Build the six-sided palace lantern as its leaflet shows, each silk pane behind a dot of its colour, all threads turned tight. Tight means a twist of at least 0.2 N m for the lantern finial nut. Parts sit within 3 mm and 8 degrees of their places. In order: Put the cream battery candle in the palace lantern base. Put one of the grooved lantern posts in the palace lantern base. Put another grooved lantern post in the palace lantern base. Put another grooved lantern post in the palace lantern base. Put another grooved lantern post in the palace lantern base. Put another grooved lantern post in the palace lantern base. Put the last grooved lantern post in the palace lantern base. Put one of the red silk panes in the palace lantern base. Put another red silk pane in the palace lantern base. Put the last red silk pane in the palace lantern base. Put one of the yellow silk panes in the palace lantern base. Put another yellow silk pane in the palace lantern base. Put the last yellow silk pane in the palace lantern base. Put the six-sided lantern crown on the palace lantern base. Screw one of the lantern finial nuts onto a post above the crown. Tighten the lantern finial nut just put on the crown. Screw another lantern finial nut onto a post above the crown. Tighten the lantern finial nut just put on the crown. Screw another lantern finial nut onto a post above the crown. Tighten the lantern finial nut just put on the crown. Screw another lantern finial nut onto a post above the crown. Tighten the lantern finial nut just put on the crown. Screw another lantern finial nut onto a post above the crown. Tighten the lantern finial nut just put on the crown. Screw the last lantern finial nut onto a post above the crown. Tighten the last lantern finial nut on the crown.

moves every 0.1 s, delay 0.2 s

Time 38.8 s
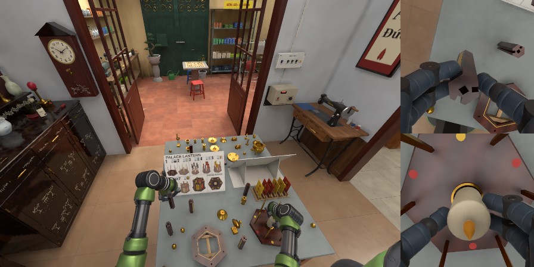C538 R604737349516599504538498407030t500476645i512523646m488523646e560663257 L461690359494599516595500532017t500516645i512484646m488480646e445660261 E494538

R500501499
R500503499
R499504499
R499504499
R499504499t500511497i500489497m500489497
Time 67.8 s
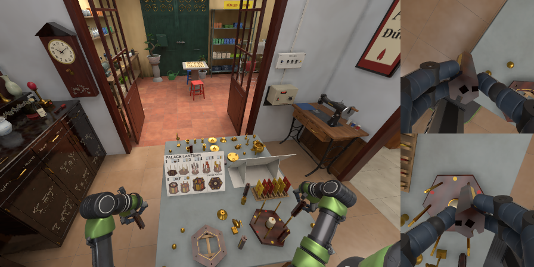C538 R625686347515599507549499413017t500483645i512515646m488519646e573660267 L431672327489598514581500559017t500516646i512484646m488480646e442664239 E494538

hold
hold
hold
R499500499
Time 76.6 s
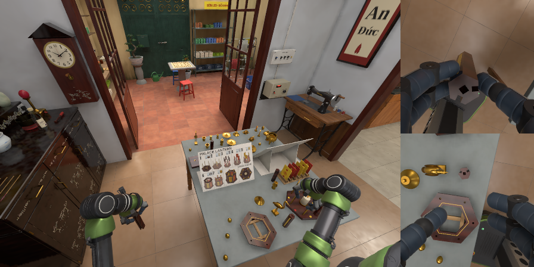C538 R626680347514599506552498415040t500471645i512528646m488528647e575659269 L432673327490598514580500560017t500516646i512484646m488480646e443664239 E494538

B502505497
B508510492
B515520484
B522529476
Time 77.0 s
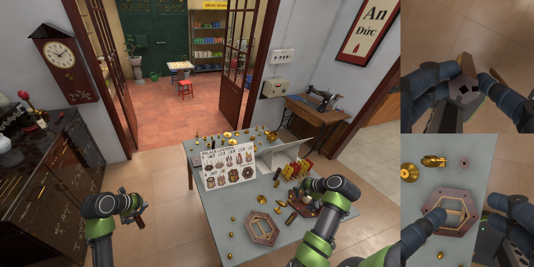C538 R626681347514599506552498415040t500471645i512528646m488528647e576659269 L432672327490598514580500560017t500516646i512484646m488480646e443664239 E494538

B528537470
B534544464
B538549460
B540552457
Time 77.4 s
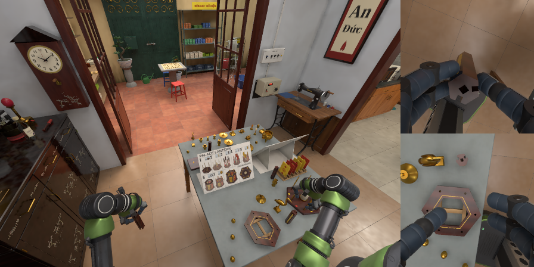C538 R624681348513599506552498415040t500471645i512528646m488528647e572659270 L430672327489598514580500560017t500516646i512484646m488480646e440664240 E494538

B541552456
B541552456
B539550458
B535546462
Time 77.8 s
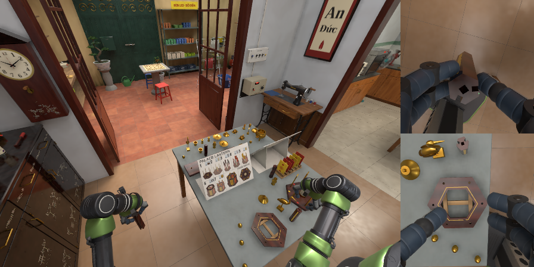C538 R625681347513599506552498415040t500471645i512528646m488528647e575659269 L432672327490598514580500560017t500516646i512484646m488480646e443664239 E494538

B531540467
B526533472
B519525478
B512516486
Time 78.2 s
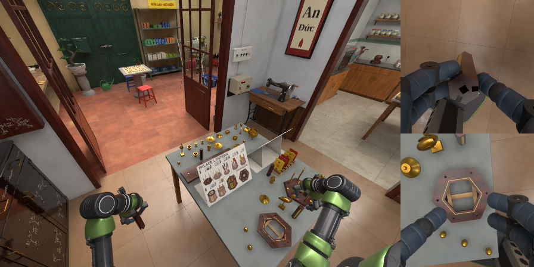C539 R626680347514599506552498415040t500471645i512528646m488528647e575659268 L432673327490599514580500560017t500516646i512484646m488480646e442664239 E494538

B505507495
B504502499
B509501500
B518503500
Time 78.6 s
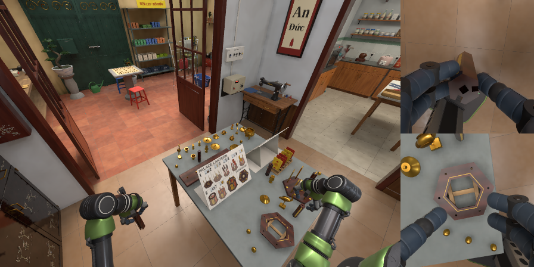C539 R626681346514599506552498415040t500471645i512528646m488528647e576659267 L432673326490599514580500560017t500516646i512484646m488480646e444664237 E494538

B526505501
B533506500
B539507500
B544508500
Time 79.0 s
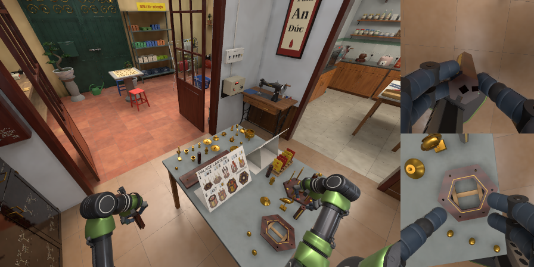C538 R625681348513599506552499415040t500471645i512528646m488528647e573659273 L431672328489598514580500560017t500516646i512484646m488480646e441664243 E494538

B548509500
B552509500
B555509500
B558510500
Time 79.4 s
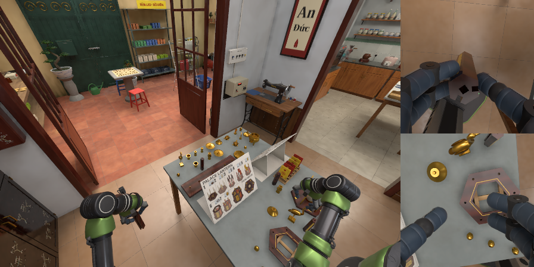C538 R625681347513599506552498415040t500471645i512528646m488528647e575659269 L431672327490598514580500560017t500516646i512484646m488480646e442664239 E494538

B559511500
B559511500
B558510500
R499498497 B557510500
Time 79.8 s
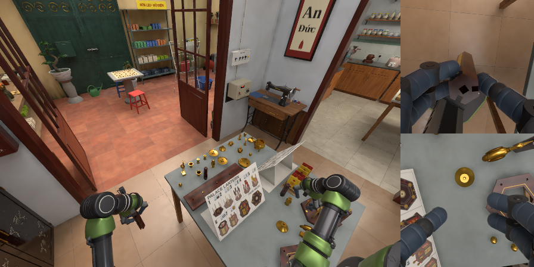C538 R625681347513599506552498415040t500471645i512528646m488528647e574659272 L431672327489598514580500560017t500516646i512484646m488480646e441664242 E494538

B554509500
B550509500
B545508500
B540507500
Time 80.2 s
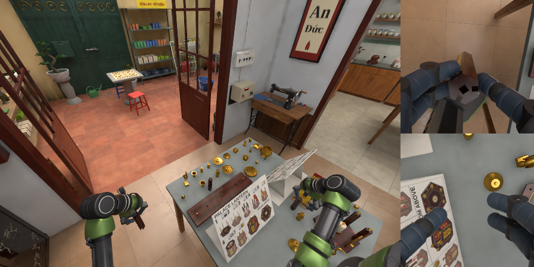C539 R625681347513599506552498415040t500471645i512528646m488528647e575659268 L431672327490598514580500560017t500516646i512484646m488480646e443664238 E494538

B534506500
B528505500
B520504500
B513502500
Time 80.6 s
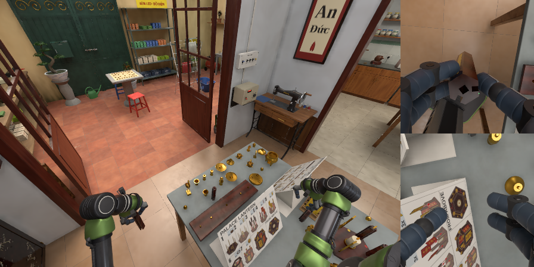C539 R625681346513599506552498415040t500471645i512528646m488528647e575659267 L432672326490599514580500560017t500516646i512484646m488480646e443664237 E494538

hold
hold
hold
hold
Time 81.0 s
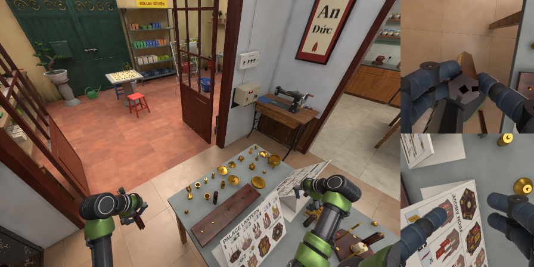C539 R625681346513599506552498415040t500471645i512528646m488528647e575659267 L432672326490599514580500560017t500516646i512484646m488480646e443664237 E494538

hold
hold
R489499505499498500500t500497500i500503500m500503500
R477499510499496500500
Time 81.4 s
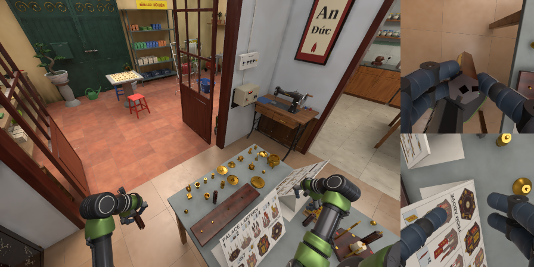C538 R625681347513599506552498415040t500471645i512528646m488528647e574659270 L431672327489598514580500560017t500516646i512484646m488480646e442664239 E494538

R461498517498493500500
R449499523498492500500
R440499528498490501500
R436500530498489501500
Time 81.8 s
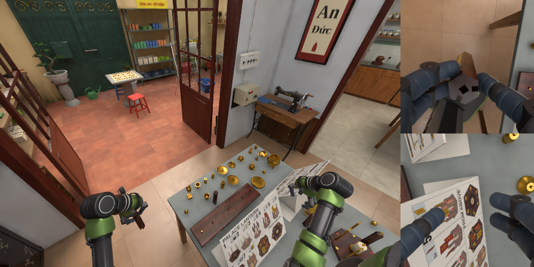C538 R619681350513599505556497417045t500468645i512530646m488530647e573659270 L431672327489598514580500560017t500516646i512484646m488480646e442664238 E494538

R435501531498489501500
R435503530498489501500
R435508528498489501500
R435512526499489501500
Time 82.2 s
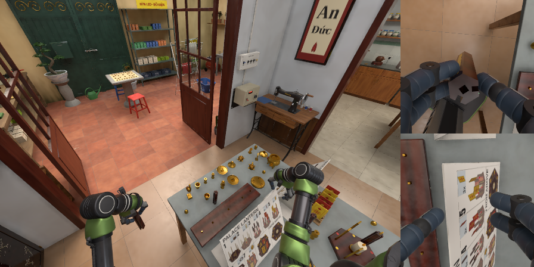C538 R595681362512599503567494426046t500468645i512531646m488531647e567658275 L431672327489598514580500560017t500516646i512484646m488480646e442664238 E494538

R436518525500489501500
R437523523502489501500
R439529522503489501500
R440533520503489501500
